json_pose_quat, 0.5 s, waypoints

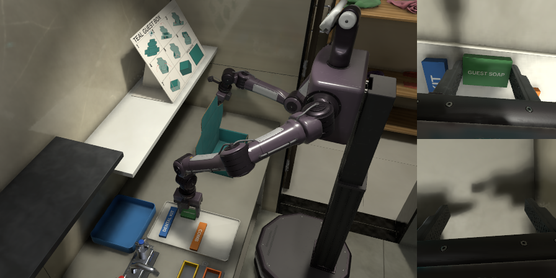R 612 -270 101, 27 3 -96, 2 -100 -3, 110. L 501 372 18, -1 0 -100, -100 -7 1, 66. Base. Camera 52 1225 1276, 29 -69 -66, -93 -37 -2
{"right": {"position": [0.612, -0.270, 0.101], "rotation": [0.016, -0.991, -0.007, -0.136], "gripper": 0.110}, "left": {"position": [0.501, 0.372, 0.018], "rotation": [0.002, 0.732, -0.681, -0.002], "gripper": 0.066}, "base": [0.000, 0.000, 0.000]}

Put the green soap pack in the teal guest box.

{"left": {"position": [0.499, 0.363, 0.052], "rotation": [-0.001, 0.732, -0.681, 0.000], "gripper": 0.063}}
